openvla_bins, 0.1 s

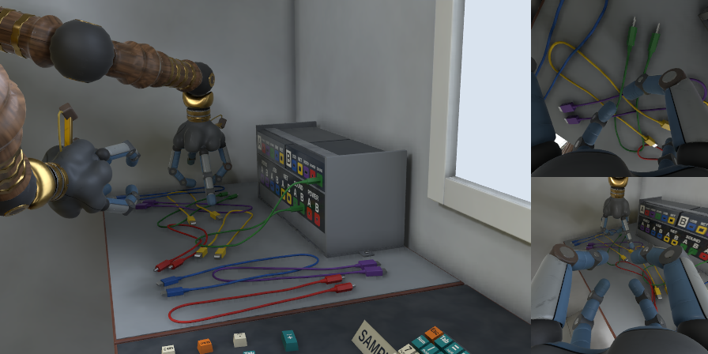R -276 -4 1037, 29 -6 96, 66 74 -16, 55, tips 0 -37 179, 37 0 179, 0 37 179, -37 0 179. L -171 22 1472, -2 93 36, 96 -9 28, 22, tips 0 21 163, 146 0 157, 0 -21 163, -145 0 159. Base. Camera 1209, -3 -97 -23

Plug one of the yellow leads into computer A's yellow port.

128 128 128 128 128 128 71 128 128 128 128 128 128 128 128 128 128 128 128 130 128 122 128 125 127 29 128 128 128 128 128 128 128 128 128 128 128 128 128 128 128
